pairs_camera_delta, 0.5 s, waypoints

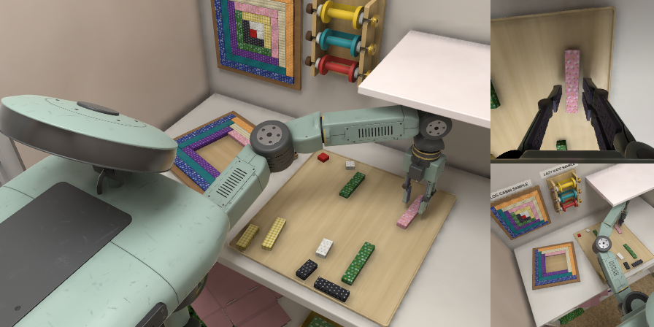R 431 92 1252, 6 77 63, 76 38 -53, 35. Base. Camera 939, -6 -77 -63

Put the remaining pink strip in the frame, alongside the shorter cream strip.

position x=+1 y=+17 z=+15 rotation rx=+0.0 ry=+0.0 rz=-0.1
